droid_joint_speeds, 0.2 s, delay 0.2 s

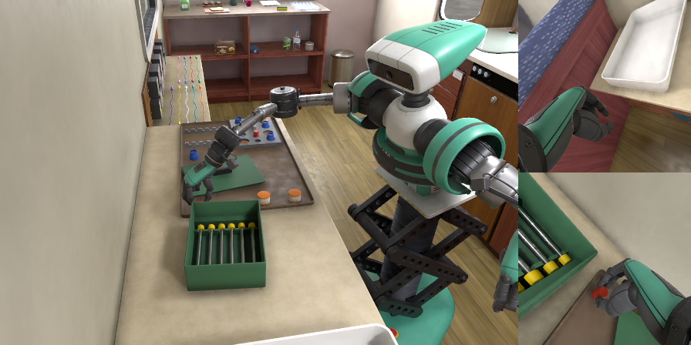R joints 95 34 -82 77 56 -65 48, 702 -141 35, 0 1 -100, 100 1 0, 17, tips 15 28 124, 24 60 126, 6 61 125, -10 40 66, -21 40 59. L joints -30 57 90 126 68 -105 30, 308 549 204, 0 0 -100, -78 -63 0, 4, tips 15 -33 124, 16 -61 125, 6 -43 74, -10 -40 66, -21 -39 60. Torso joints 154. Base. Camera 870 850 779, -29 -79 -54, -94 34 0

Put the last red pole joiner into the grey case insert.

[0.09, 0.08, 0.08, 0.12, 0.07, -0.14, -0.04, 1.00, 0.000, 0.000, 0.000, 0.000, -0.006, -0.001, 0.000, 0.000, 0.000, 0.000, 0.000, -0.013, 0.004, 0.005, -0.004, 0.00, -0.01, 0.01, 0.00, 0.00, 0.00, 0.00, 0.96, 0.000, 0.000, 0.000, 0.000, 0.000, 0.000, 0.000, 0.000, 0.000, 0.000, 0.000, 0.000, 0.000, 0.000, 0.000, 0.000, 0.000, 0.000, 0.00]
